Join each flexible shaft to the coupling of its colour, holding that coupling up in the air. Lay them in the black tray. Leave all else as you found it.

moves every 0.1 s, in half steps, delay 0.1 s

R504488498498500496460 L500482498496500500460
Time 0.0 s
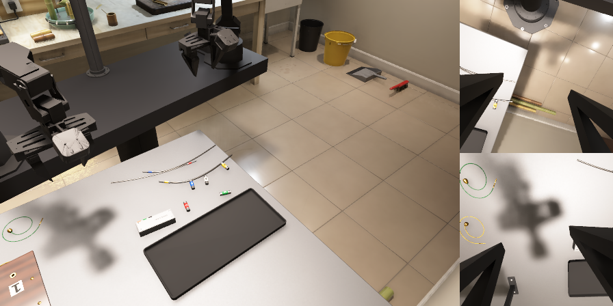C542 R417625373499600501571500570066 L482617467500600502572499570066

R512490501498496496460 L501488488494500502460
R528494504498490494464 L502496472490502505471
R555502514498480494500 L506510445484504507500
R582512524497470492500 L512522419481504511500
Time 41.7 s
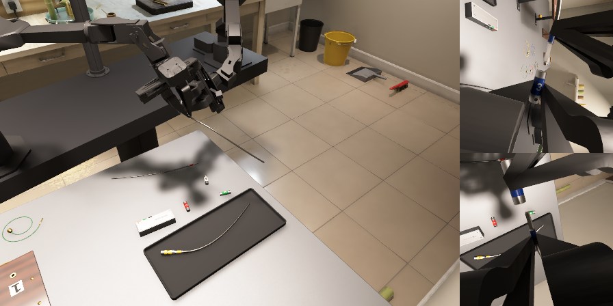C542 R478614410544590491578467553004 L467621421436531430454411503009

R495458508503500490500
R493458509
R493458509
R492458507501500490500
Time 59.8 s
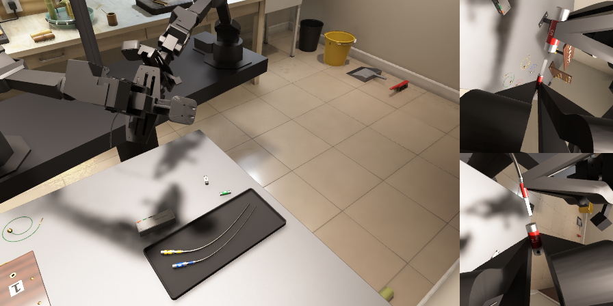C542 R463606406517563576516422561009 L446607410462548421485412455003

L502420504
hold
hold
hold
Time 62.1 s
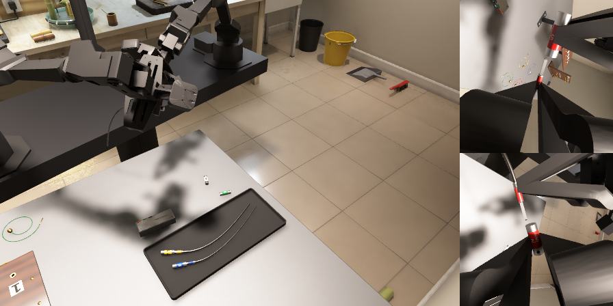C542 R462605407515575565520433572009 L446606410462547420485412455003

R500486500496500498500
R502490500
R502490502496498498500
hold
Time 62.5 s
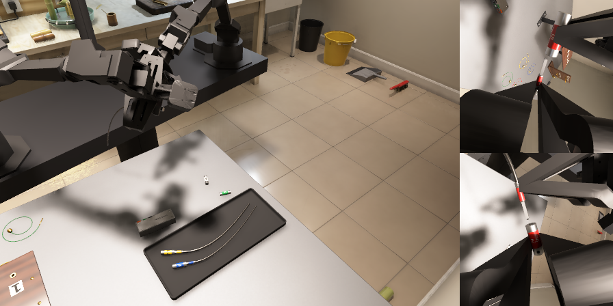C542 R462605406514576564521435573009 L446606410462547420485412455003

R502486502
hold
hold
L504430506
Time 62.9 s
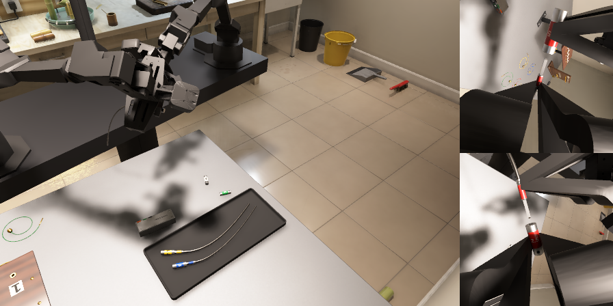C542 R463606406513576563521435573009 L446606410462547420485412455003

L506432506
L508432505
L510436505
L512438503
L512438503
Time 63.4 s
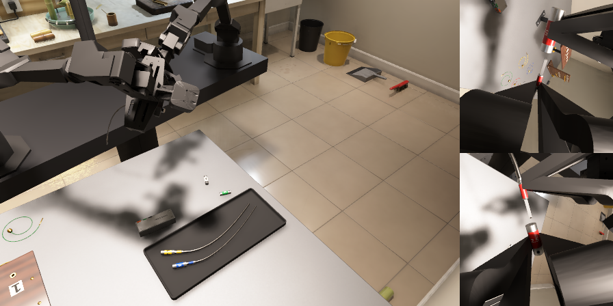C542 R463606406513576563521435573009 L446605410461546420485411456003

L512438503
L512438503488498505500
L510438503
hold
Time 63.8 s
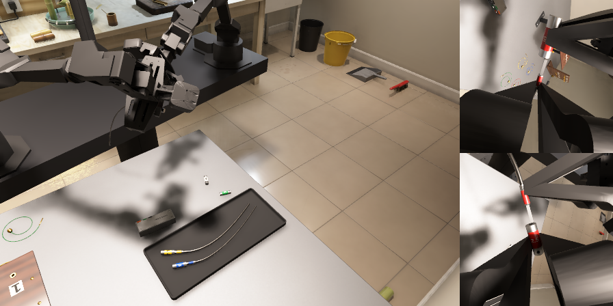C542 R463606406513576563521435573009 L447605410461546420485411456003

L508436503
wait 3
R498484502
R498484504498498498500
hold
hold
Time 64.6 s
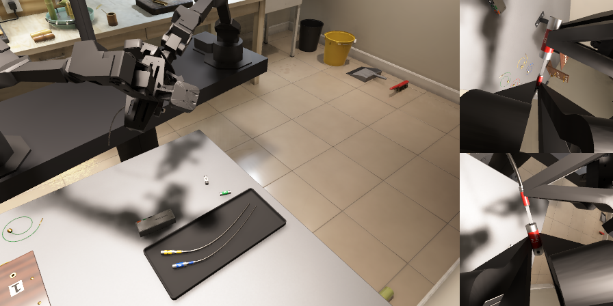C542 R462606406513576563521436573009 L447605410461546420486411456003

R498484502
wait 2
R496474504498498494500 L514446501490498503500
R492466507497498492500 L518452497492496503500
R490464507 L530456494
R489464509 L541458489492494503500
R487464511 L557458484492492503500
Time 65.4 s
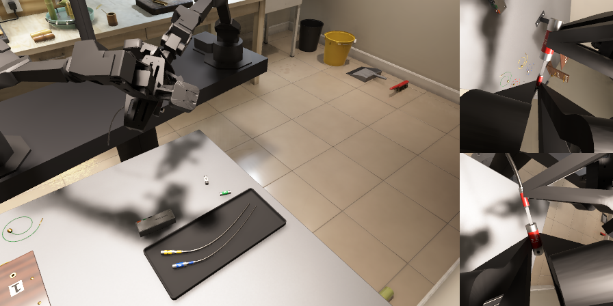C542 R462606406512577563522436574009 L447606410461546420486411456004

R485464511497496492500 L573460479492488501500
R485464513 L586462474492486501500
R483466513498496494500 L600464471492484501500
R483468515498494494500 L616466468492480501500
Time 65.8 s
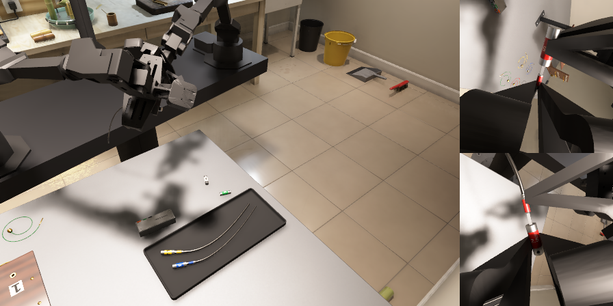C542 R461605407512577563521436574009 L447605410461546420487411456004

R483466515 L634466464490478499500
R485466515498494494500 L638464464
L634464464
R491466513 L608466470492482499500
